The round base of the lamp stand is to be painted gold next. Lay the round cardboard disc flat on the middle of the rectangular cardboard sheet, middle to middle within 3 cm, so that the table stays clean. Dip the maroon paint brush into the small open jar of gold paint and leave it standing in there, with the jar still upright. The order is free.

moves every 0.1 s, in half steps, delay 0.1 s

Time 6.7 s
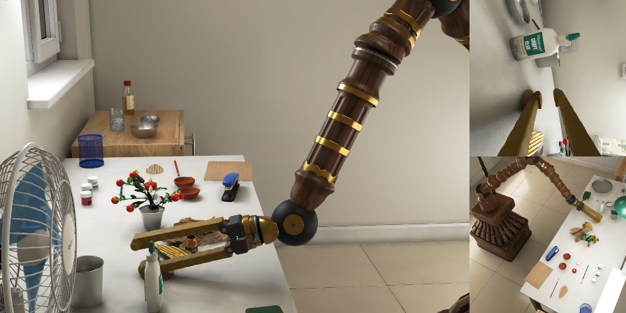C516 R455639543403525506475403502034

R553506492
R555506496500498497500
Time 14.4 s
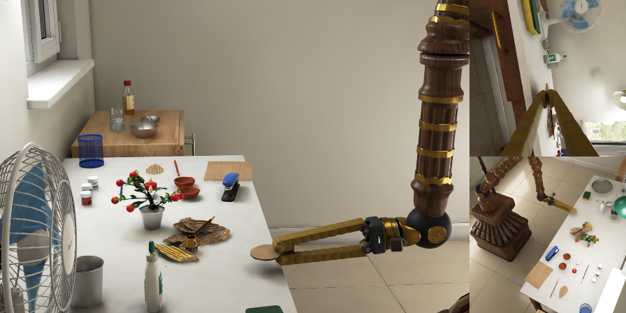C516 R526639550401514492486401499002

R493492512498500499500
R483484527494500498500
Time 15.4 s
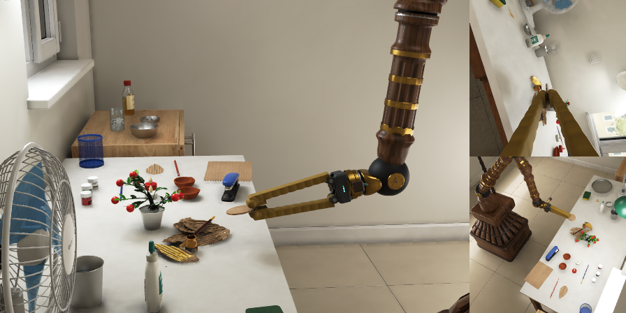C516 R512625582403520486478403513002

R493496611494500488500
R494496612497500488500
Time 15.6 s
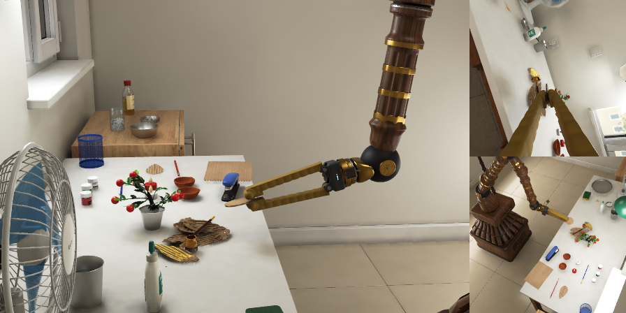C516 R511624593404524484474405516002

R493496611497502488500
R493494611496502489500
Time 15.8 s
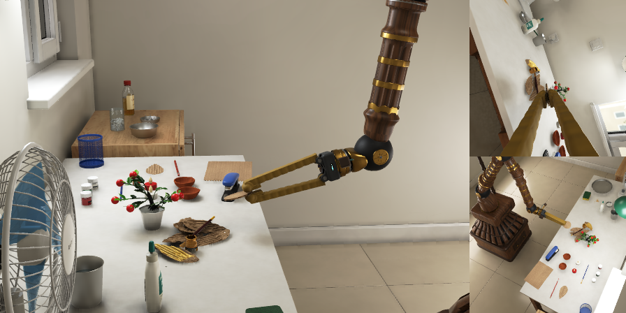C516 R511624608406529484469407517002

R493494611497502490500
R493494611500500490500
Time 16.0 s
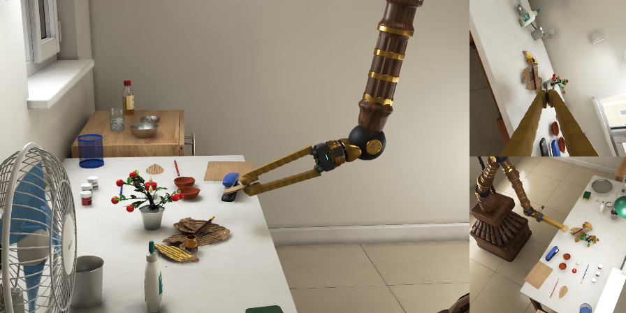C516 R510624617406531483467408519002

R491494610500500490500
R493494611500502490500
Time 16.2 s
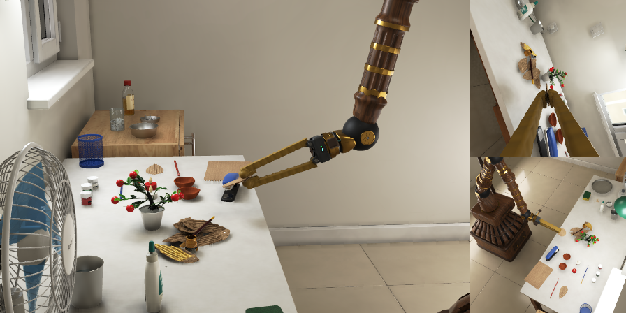C516 R509623629407534483463409519002

R493496611502502491500
R493496611504502491500
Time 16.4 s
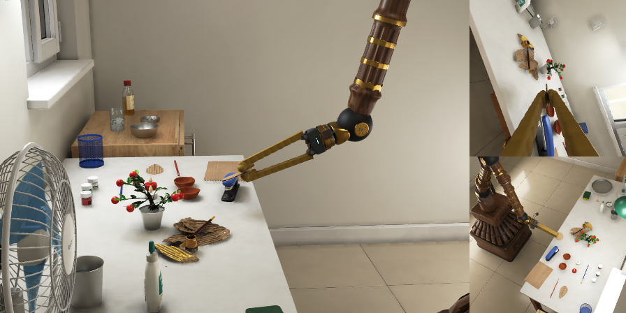C516 R509623641409537483460410519002

R493496611504500491500
R493494611504500491500
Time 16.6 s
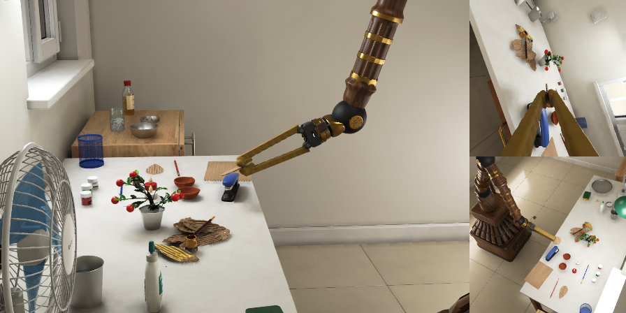C516 R507622655410540483457411517002

R493494611507502490500
R493494611510502490500
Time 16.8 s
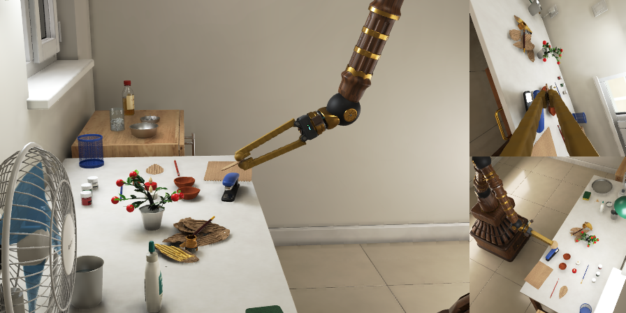C516 R507622664411543483455412516002

R493494611510502490500
R491496613510502490500
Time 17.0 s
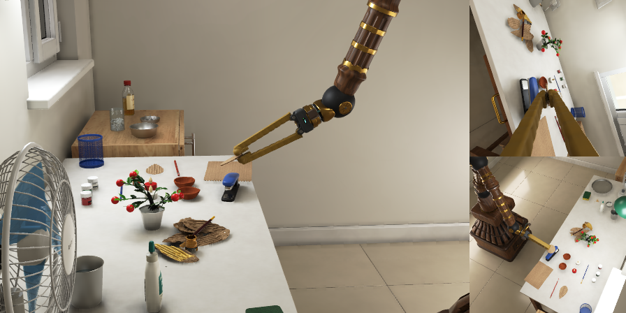C516 R506622676413546484452413513002

R491496613512502491500
R493496611514502491500
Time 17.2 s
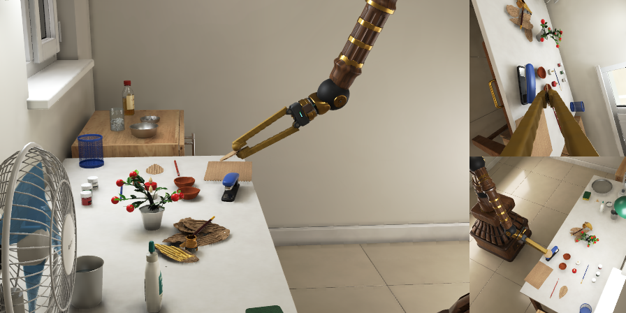C516 R505621688414550486449415510002

R493498607514502491500
R492508601514502491500
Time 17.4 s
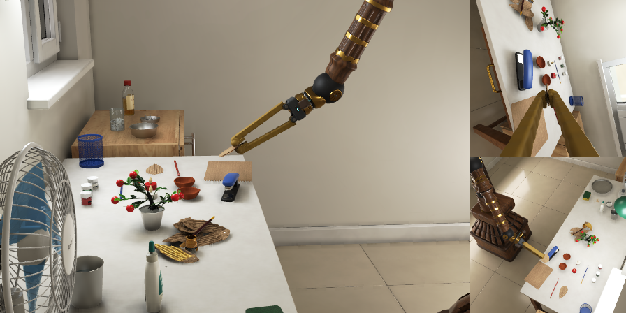C516 R504621700416553488446416506002

R492526591514500488500
R492544578512500487500
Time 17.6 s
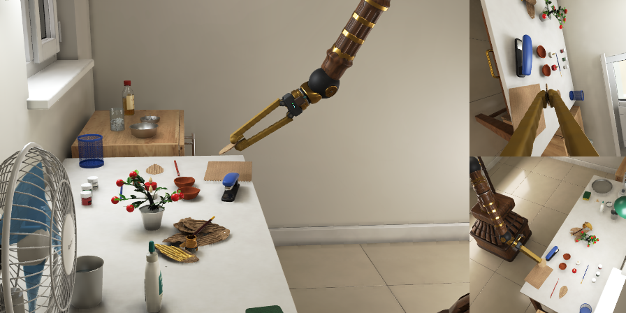C516 R504622710418556490443418502002

R493556564511500486500
R493556550509500487500
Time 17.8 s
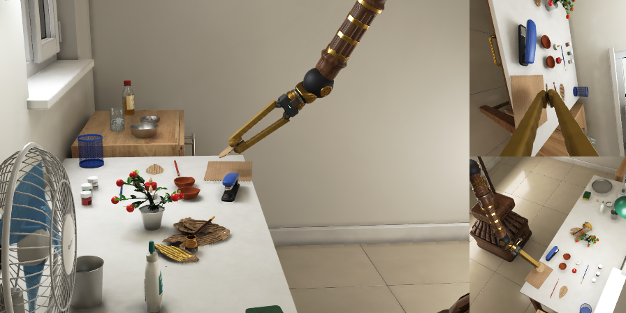C516 R503628718421561492439421498002

R496548532507500490500
R499536519
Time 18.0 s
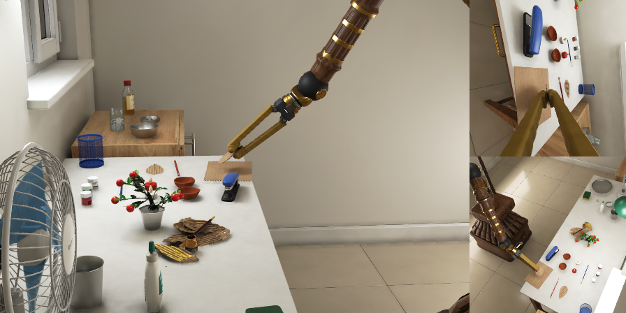C516 R502634723424564493436424496002

R500524507
R500514503
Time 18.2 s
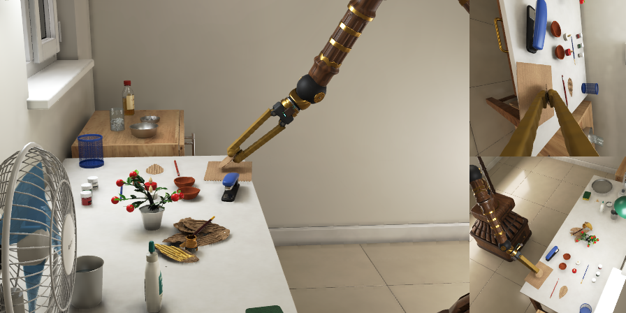C516 R502638725425565494435424495002

hold
hold
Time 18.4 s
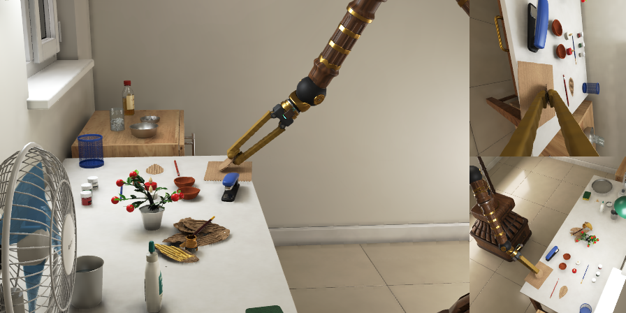C516 R502639725425565494435424495002

hold
hold
R500500500500500500513
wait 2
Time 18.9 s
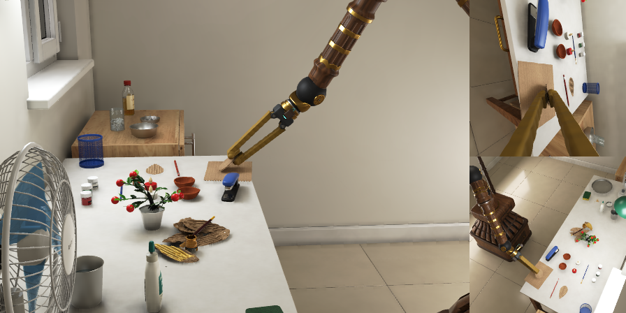C516 R502639725425565494435424495002

hold
hold
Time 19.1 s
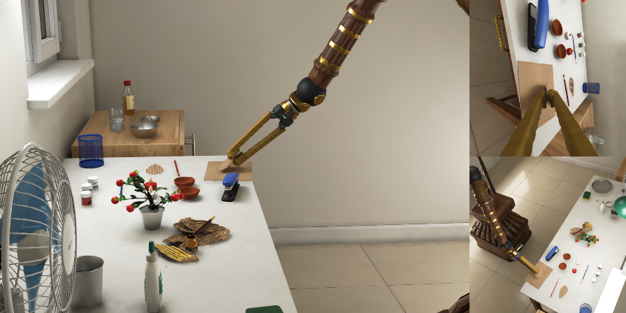C516 R502639725425565494435424495008

hold
hold
